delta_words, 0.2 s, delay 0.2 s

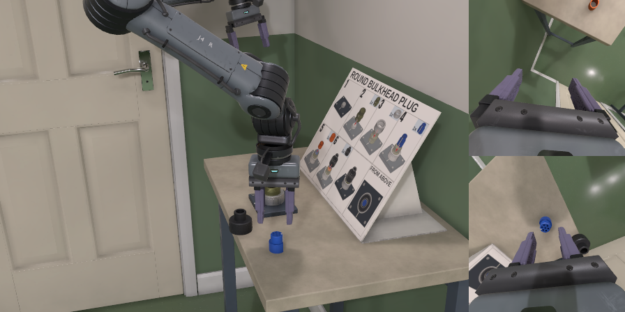R 59 510 966, 0 100 0, -99 -1 15, 46. L 39 307 1695, 21 98 -8, -88 15 -44, 94. Base. Camera 584, -2 37 93, 100 4 0

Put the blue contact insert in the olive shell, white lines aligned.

R right 2 down 14 near 5 cw 2 L right 0 B500500500
